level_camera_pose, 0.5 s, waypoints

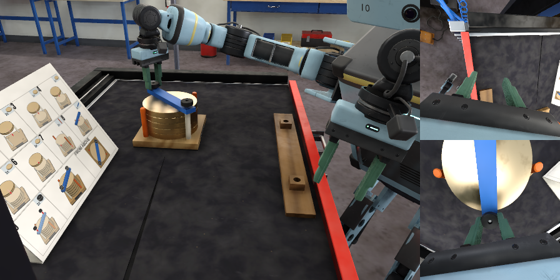R -188 384 1032, 0 100 0, -66 0 -75, 33. L 205 328 426, -28 96 -8, -89 -23 39, 57. Base. Camera 528, 0 50 87, 100 1 0
R453596508500600500434500425033 L551582357472596492411477539057 B500500500

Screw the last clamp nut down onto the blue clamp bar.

R453596508500600500435500424044
